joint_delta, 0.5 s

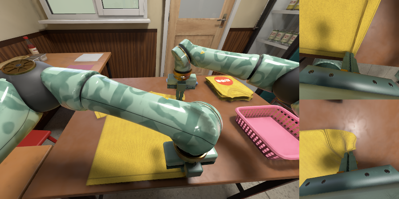R joints 118 29 -93 78 -128 115 -153, 653 -188 58, 3 -10 -99, -28 -96 8, 3. L joints 121 -7 -96 106 120 -88 136, 375 -124 28, 0 -12 -99, -4 -99 12, 1. Torso joints 115. Base. Head -6 40. Camera 264 -9 392, 76 -8 -64, -10 -99 0

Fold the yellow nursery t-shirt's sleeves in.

R557409460472492534456497 L479575525579443543499499 E500500
